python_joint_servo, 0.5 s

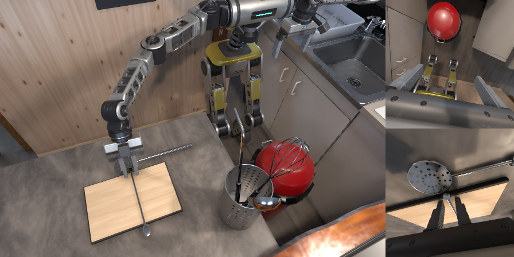R joints 83 67 -85 32 -73 61 144, 516 -677 29, 52 -3 -86, 7 100 0, 23. L joints 118 10 -85 95 -61 98 -93, 340 -26 217, 0 0 -100, 0 -100 0, 110. Torso joints 402. Camera 938 -649 759, -56 24 -79, 36 93 3
right.servo_j([1.453, 1.165, -1.479, 0.553, -1.269, 1.067, 2.505])
right.gripper.move(0.023)
left.servo_j([2.066, 0.183, -1.477, 1.649, -1.066, 1.702, -1.616])
left.gripper.move(0.110)
torso.move(0.402)

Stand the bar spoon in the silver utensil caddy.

right.servo_j([1.446, 1.164, -1.477, 0.550, -1.263, 1.061, 2.501])
right.gripper.move(0.004)
left.servo_j([2.065, 0.181, -1.478, 1.647, -1.066, 1.702, -1.617])
